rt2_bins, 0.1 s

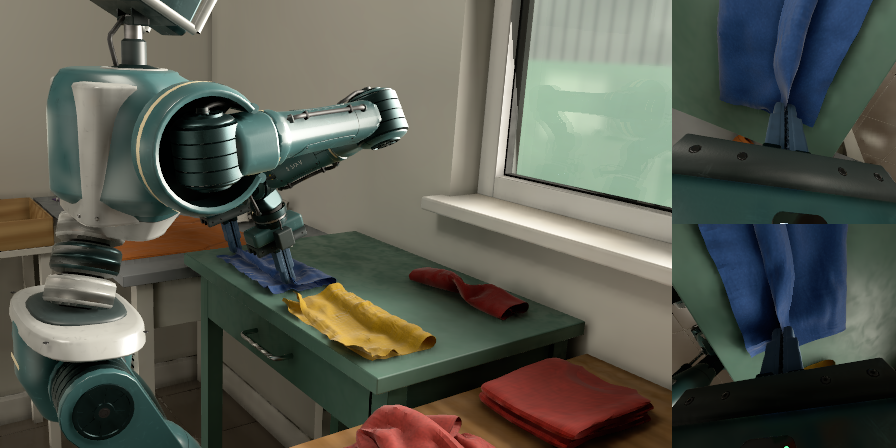R 351 61 848, 32 0 -95, 95 1 32, 2. L 353 302 849, 27 1 -96, -96 -1 -27, 2. Base. Camera -340 -1106 1291, 55 80 -24, 83 -56 4

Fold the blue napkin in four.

0 127 128 128 127 127 128 255 127 128 128 128 128 128 244 128 128 128
